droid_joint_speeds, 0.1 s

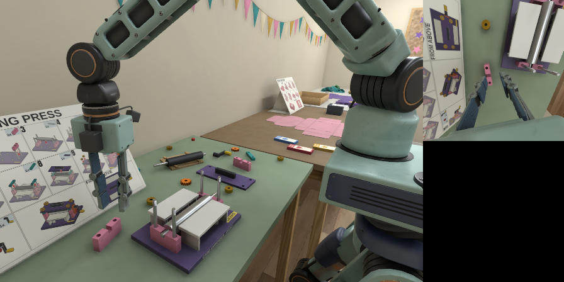R joints -56 49 -24 82 22 54 93, 469 376 906, 0 -1 -100, -91 -40 1, 36. Torso joints 385. Base. Camera 43 638 1203, 53 -79 -33, -83 -56 3

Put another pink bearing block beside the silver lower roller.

[0.06, 0.19, 0.00, -0.23, 0.10, 0.12, 0.23, 0.74, 0.000, 0.000, 0.000, 0.00]
